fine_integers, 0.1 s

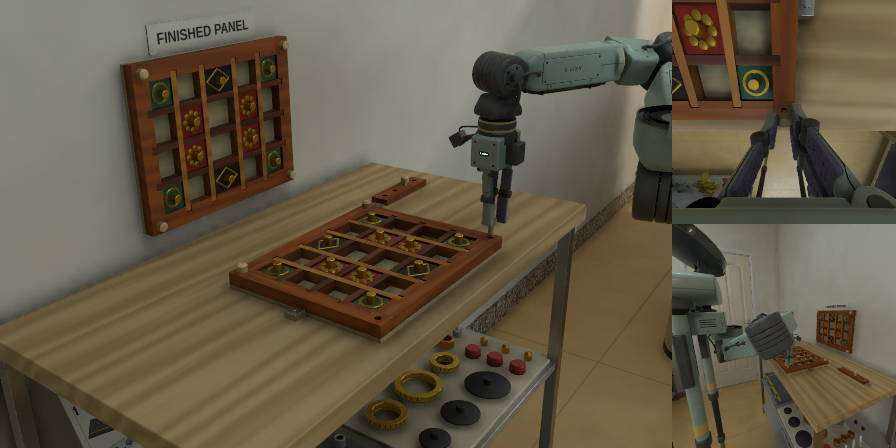R 521 -18 76, 0 0 -100, -1 -100 0, 16. Base. Camera 7 1084 548, 57 -73 -38, -79 -61 -3
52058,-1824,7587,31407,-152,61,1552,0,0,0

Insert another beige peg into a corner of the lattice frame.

52058,-1824,7387,31420,-155,250,0,15,14,0
